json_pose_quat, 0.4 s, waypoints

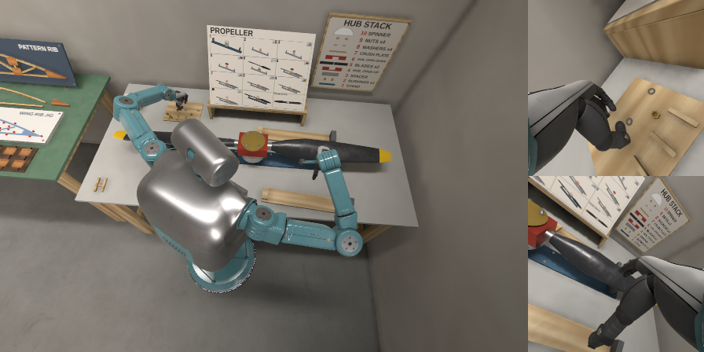R 451 -289 293, 0 0 -100, 97 26 0, 96, tips 15 -22 118, 21 115 118, 4 117 120. L 518 606 43, -1 0 -100, -97 -25 1, 14, tips 18 -26 107, 17 -68 108, 6 -43 74. Base. Camera -155 -367 1199, 42 23 -88, 55 -83 4
{"right": {"position": [0.451, -0.289, 0.293], "rotation": [0.000, -0.608, -0.794, -0.001], "gripper": 0.096, "thumb": [0.015, -0.022, 0.118], "index": [0.021, 0.115, 0.118], "middle": [0.004, 0.117, 0.120]}, "left": {"position": [0.518, 0.606, 0.043], "rotation": [0.002, 0.792, -0.611, -0.003], "gripper": 0.014, "thumb": [0.018, -0.026, 0.107], "index": [0.017, -0.068, 0.108], "middle": [0.006, -0.043, 0.074]}, "base": [0.000, 0.000, 0.000]}

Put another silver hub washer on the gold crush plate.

{"right": {"thumb": [0.015, -0.023, 0.118]}, "left": {"position": [0.519, 0.606, 0.000], "rotation": [0.001, 0.792, -0.611, -0.003], "thumb": [0.017, -0.027, 0.107], "middle": [0.006, -0.043, 0.075]}}
